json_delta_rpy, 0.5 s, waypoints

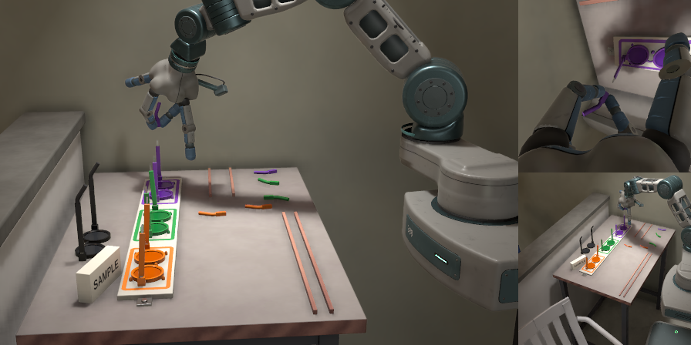R 543 -507 149, 30 -45 -84, 84 55 0, 5, tips 0 -12 157, 117 0 143, 0 12 158, -120 0 142. Base. Camera 657 937 494, -22 -93 -31, -97 23 0

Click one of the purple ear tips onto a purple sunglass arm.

{"arm": {"position": {"x": 4.1, "y": 1.4, "z": -10.4}, "rotation": {"roll": -4.0, "pitch": -1.3, "yaw": -32.0}, "grip": 0.00, "thumb": {"thumb_x": 0.0, "thumb_y": 3.1, "thumb_z": -1.6}, "index": {"index_x": -6.2, "index_y": 0.0, "index_z": 5.1}, "middle": {"middle_x": 0.0, "middle_y": -4.5, "middle_z": -2.0}, "ring": {"ring_x": 8.5, "ring_y": 0.0, "ring_z": 5.9}}}
